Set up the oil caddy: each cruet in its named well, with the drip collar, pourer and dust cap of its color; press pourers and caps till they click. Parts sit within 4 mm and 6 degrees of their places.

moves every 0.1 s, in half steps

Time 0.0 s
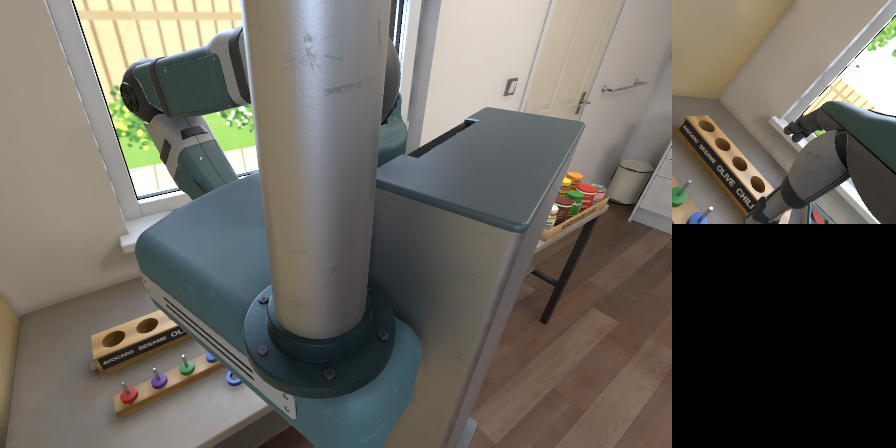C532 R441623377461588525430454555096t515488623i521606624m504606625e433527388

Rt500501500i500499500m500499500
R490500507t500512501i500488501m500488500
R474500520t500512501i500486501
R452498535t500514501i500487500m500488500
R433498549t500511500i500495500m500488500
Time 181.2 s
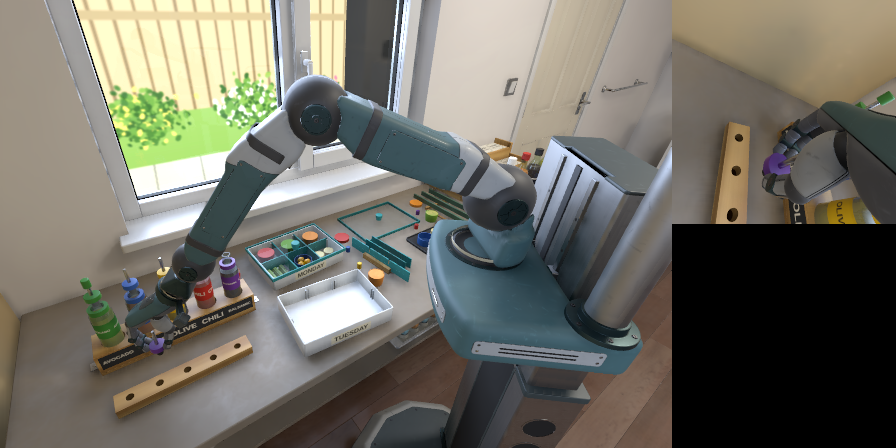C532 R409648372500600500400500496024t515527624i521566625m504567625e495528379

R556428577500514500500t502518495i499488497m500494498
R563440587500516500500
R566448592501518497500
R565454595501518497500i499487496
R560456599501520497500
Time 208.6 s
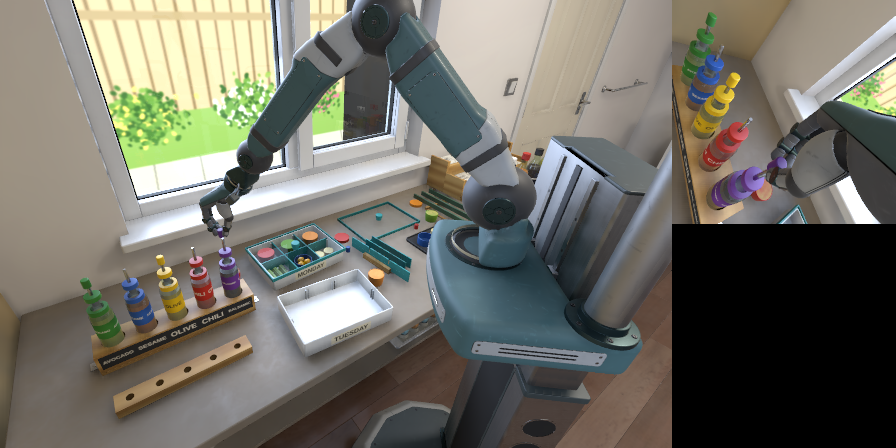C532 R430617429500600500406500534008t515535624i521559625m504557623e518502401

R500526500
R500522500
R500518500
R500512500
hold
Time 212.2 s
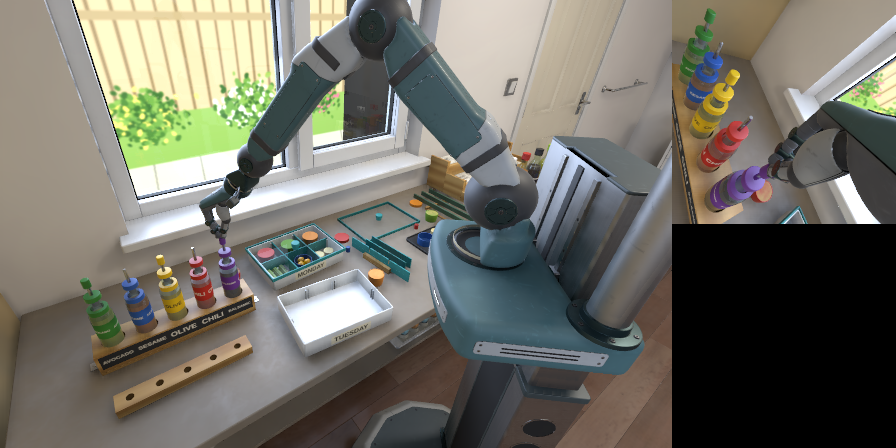C532 R429618429499600500406499534000t515541625i521551625m504553626e516504402

R501534497
R501538497
R499540498
R499542498
hold
R501542497
R501544497
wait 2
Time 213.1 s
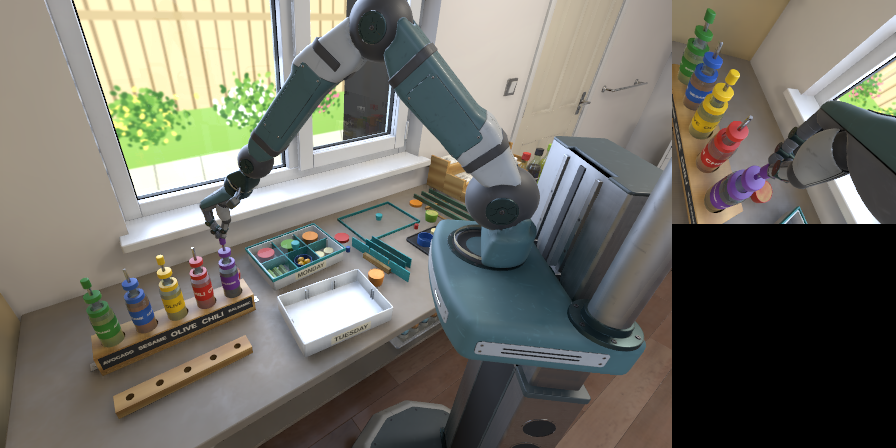C532 R429619430498600501406498534000t515541624i521552625m504553626e516504402

R496504500t501507498i500497499m500497499
R504500503t500497500i500505500m500505500
R522496522500506500500t500487500i500516501m500511499
R549492545500512500500t500482500i500518501m500512500
R566500570500518500500t500483500i500512500m500512500
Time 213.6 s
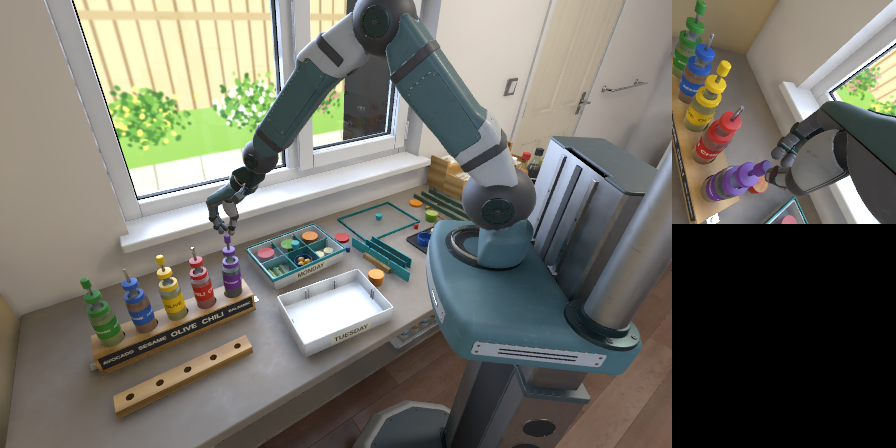C532 R434617434500600500408500538017t515532624i521565626m504562625e519502403

R579516588500522500500t500492500
R586524592500524500500t500498500
R592528591500524500500
R596528586500526500500
R601528582500526500500
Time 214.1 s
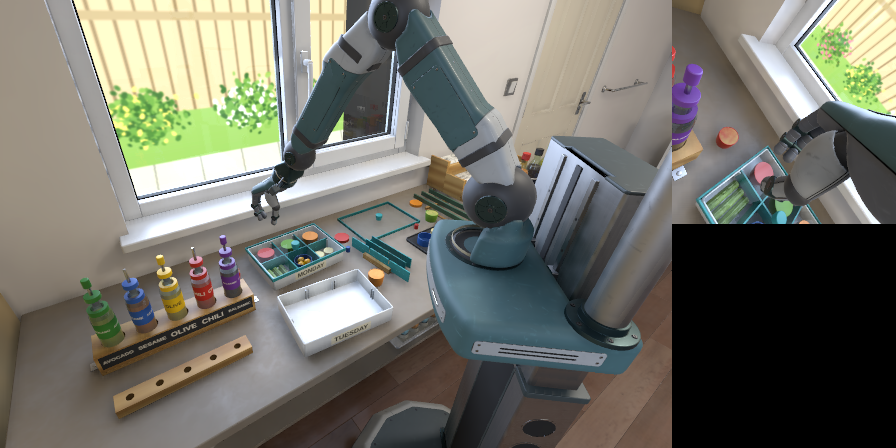C532 R456623458499600500419500558030t515524624i521569626m504569625e526501414

R604528575498530501500
R608528574497534504500
R607528572496536506500
R608528569497538508500
R606528566495540509500
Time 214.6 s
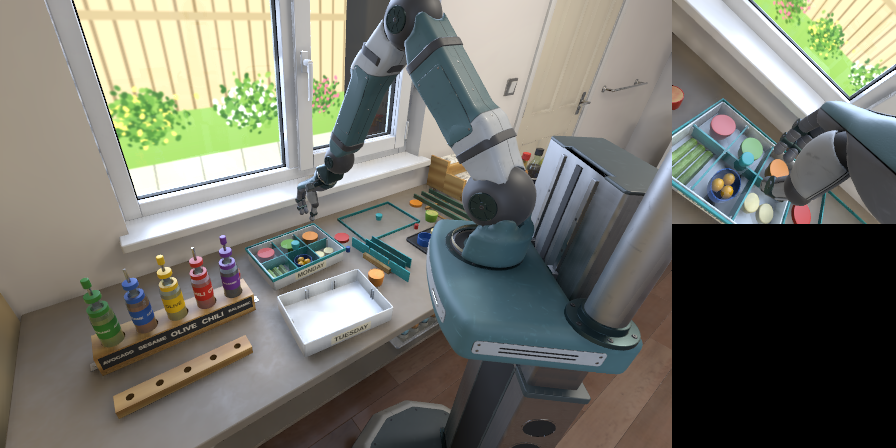C532 R483631477494600498441499581030t515524624i521569626m504569625e534502425

R604526560496542511500
R600524558496540511500
R597524557496540511500
R598524554497540513500
R597524552499540512500
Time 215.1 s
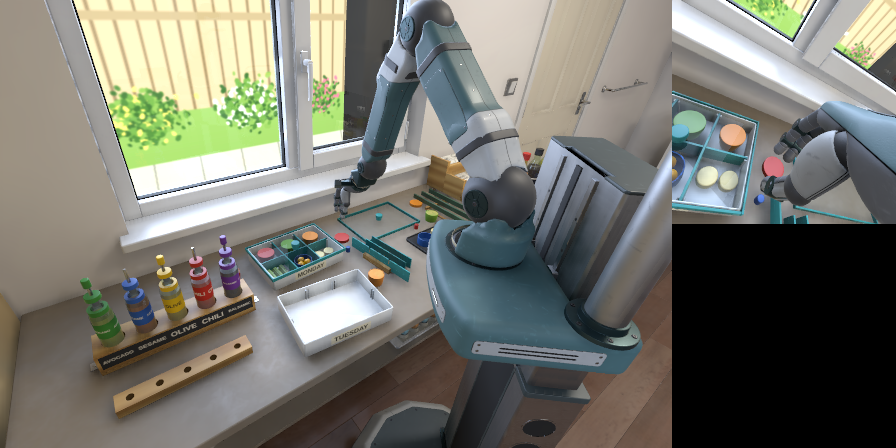C532 R508637493482598498476498597030t515524624i521569626m504569625e544506436

R599524551499540512500
R600524553499540512500
R604526551501540511500
R606526552502540513500
R612528554501540511500
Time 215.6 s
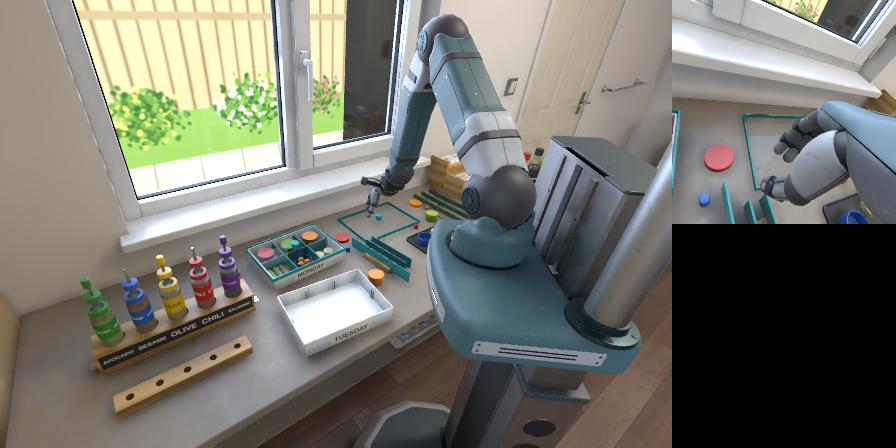C532 R533644508471595505513499599030t515524624i521569626m504569625e555512446

R615528557501538511500
R616528559502534508500
R616528559503532505500
R615528557502528504500
R615530557500524500500
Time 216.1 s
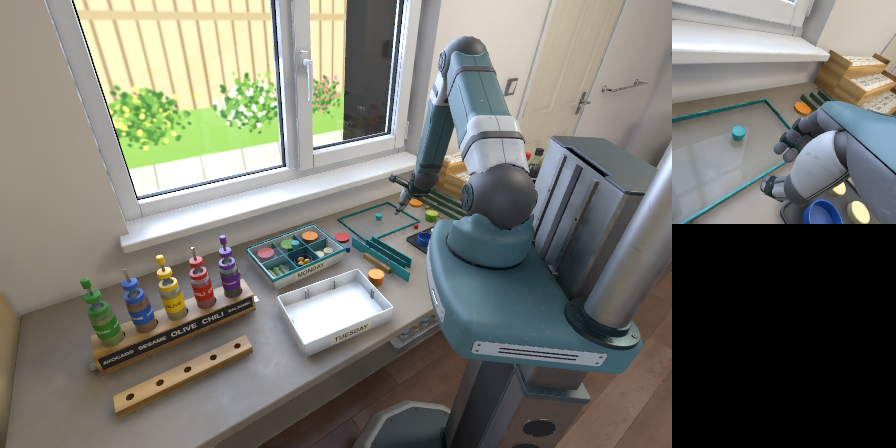C532 R562652524467593516544500590030t515524624i521569626m504569625e571522455

R613534556502520499500
R604540551502518499500
R582546540502514499500
R558550527501508497500
R531542514499504498500
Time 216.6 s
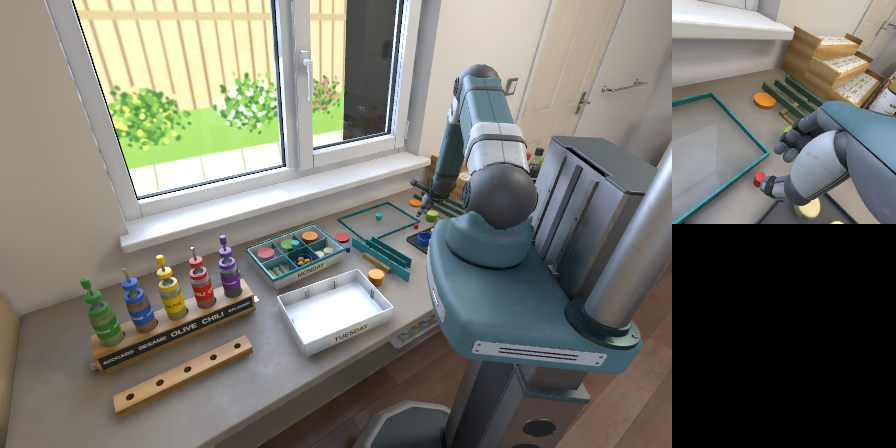C532 R585663537470593521556500583030t515524624i521569626m504569625e582537461

R514530506
R505514502
hold
hold
hold
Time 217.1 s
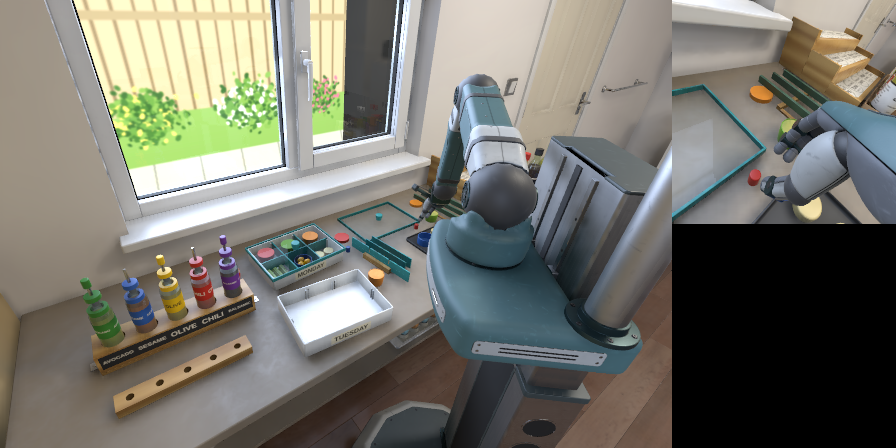C532 R587667538470593520557500582030t515524624i521569626m504569625e583541462

R493514504t500501500i500498500m500499500
R485530510500498500500t500505499i500496499m500498499
R482544513500496500500t500504500i500496500m500496500
R484550512t500504500i500497500m500499500
R489542505t500501500i500499500m500498500
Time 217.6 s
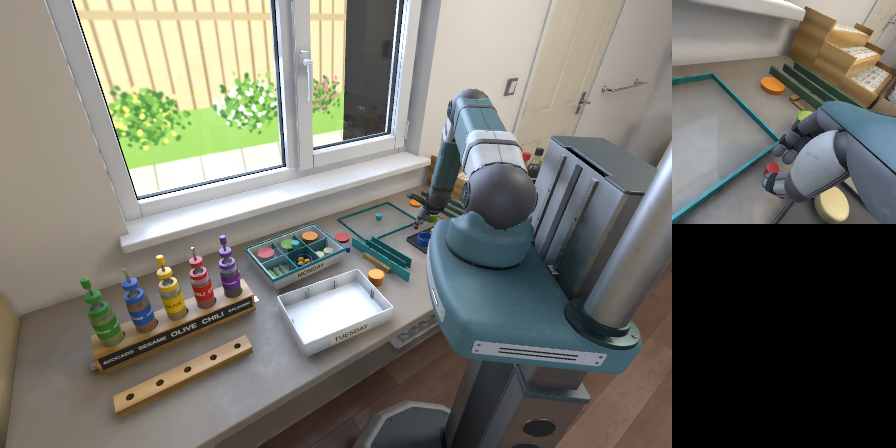C532 R583677541469593520555500584022t515529624i521565626m504567625e582549465

R496526502t500503499i500497499
R500512500502500499500t500499500i500501500
Ri500501500
hold
R499500498
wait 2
